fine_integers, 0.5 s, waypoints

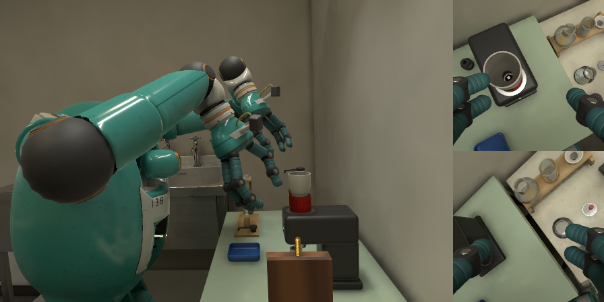R 424 -213 308, 49 3 -87, -48 -82 -30, 67, tips 0 -43 146, 12 41 147, -12 41 147. L 449 25 362, 47 -22 -85, -44 -90 0, 70, tips 0 44 146, 12 -43 147, -12 -43 147. Base. Camera 455 -827 460, -16 98 -12, 99 15 -6
42388,-21326,30768,-27512,8443,-6989,6704,0,-4284,14561,1151,4130,14657,-1152,4130,14657,44871,2525,36235,28419,-6535,7957,6970,0,4409,14571,1152,-4270,14657,-1152,-4270,14657,0,0,0

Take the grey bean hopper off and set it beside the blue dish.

42167,-21382,30819,-27439,8396,-7064,6733,0,-4213,14557,1152,4201,14653,-1152,4202,14653,44689,2436,36312,28435,-6542,7979,6966,0,4386,14572,1151,-4303,14689,-1152,-4304,14689,1597,1837,500
